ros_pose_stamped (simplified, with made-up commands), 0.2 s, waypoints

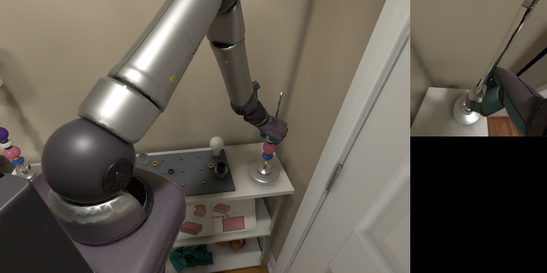R 599 -247 204, 36 3 -93, 9 -100 0, 23, tips 17 21 124, 16 72 126, 7 45 63, -10 43 56, -22 42 51. Base. Camera -117 -219 765, 74 23 -64, 30 -95 0
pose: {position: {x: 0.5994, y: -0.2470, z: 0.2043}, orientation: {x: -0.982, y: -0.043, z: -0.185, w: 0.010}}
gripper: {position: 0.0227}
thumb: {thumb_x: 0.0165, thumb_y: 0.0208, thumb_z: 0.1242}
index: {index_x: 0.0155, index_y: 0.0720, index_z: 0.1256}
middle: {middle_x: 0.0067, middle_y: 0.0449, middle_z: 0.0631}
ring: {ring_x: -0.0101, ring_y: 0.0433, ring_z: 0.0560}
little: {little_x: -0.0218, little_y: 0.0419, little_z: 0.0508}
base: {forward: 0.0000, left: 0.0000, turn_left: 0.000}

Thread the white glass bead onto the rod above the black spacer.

pose: {position: {x: 0.5968, y: -0.2473, z: 0.2046}, orientation: {x: -0.982, y: -0.047, z: -0.180, w: 0.012}}
gripper: {position: 0.0088}
thumb: {thumb_x: 0.0165, thumb_y: 0.0217, thumb_z: 0.1242}
index: {index_x: 0.0155, index_y: 0.0730, index_z: 0.1256}
middle: {middle_x: 0.0066, middle_y: 0.0449, middle_z: 0.0633}
ring: {ring_x: -0.0102, ring_y: 0.0430, ring_z: 0.0562}
little: {little_x: -0.0216, little_y: 0.0417, little_z: 0.0511}
base: {forward: -0.0001, left: 0.0000, turn_left: 0.000}
